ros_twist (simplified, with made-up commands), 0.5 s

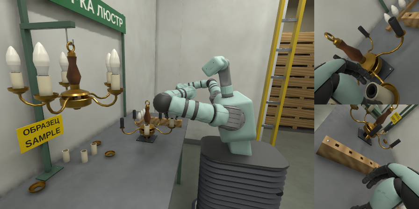R 462 -440 121, 0 0 -100, 50 87 0, 46, tips 13 10 105, 20 68 105, 5 68 106. L 403 2 171, 0 -1 -100, -100 3 0, 44, tips 13 -11 105, 20 -68 106, 5 -68 106. Base. Camera 246 972 498, 25 -94 -24, -96 -26 2

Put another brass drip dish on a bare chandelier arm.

right_twist: {linear: {x: 0.000, y: 0.001, z: 0.000}, angular: {x: 0.00, y: 0.00, z: 0.00}}
right_gripper: {position: 0.046}
right_thumb: {thumb_x: 0.000, thumb_y: 0.000, thumb_z: 0.000}
right_index: {index_x: 0.000, index_y: 0.000, index_z: 0.000}
right_middle: {middle_x: 0.000, middle_y: 0.000, middle_z: 0.000}
left_twist: {linear: {x: 0.074, y: 0.134, z: 0.090}, angular: {x: 0.00, y: 0.00, z: 0.23}}
left_gripper: {position: 0.074}
left_thumb: {thumb_x: 0.000, thumb_y: 0.022, thumb_z: 0.000}
left_index: {index_x: 0.000, index_y: -0.022, index_z: -0.001}
left_middle: {middle_x: 0.000, middle_y: -0.024, middle_z: 0.000}
cmd_vel: {linear: {x: 0.000, y: 0.000}, angular: {z: 0.000}}
